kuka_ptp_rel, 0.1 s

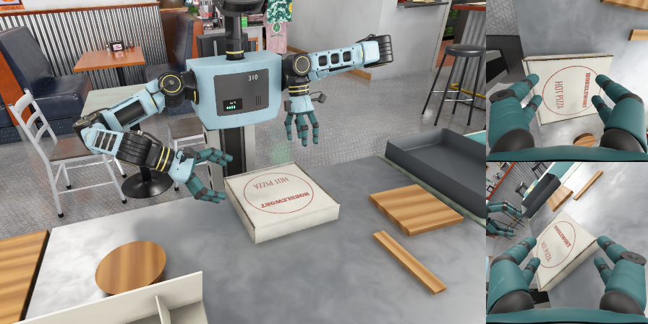R joints 39 71 -35 107 -52 64 -112, 469 -186 193, 15 86 -49, 72 -43 -54, 87, tips 18 -52 131, 19 51 131, -19 52 131, -19 -52 131. L joints 114 48 -93 139 -82 88 90, 339 115 189, 24 0 -97, 97 0 24, 81, tips 19 49 131, 19 -48 131, -19 -48 131, -19 48 131. Torso joints 633. Base. Camera 1126 -334 622, -83 26 -50, 33 94 -5

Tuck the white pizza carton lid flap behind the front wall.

R: GRIP(87.0)
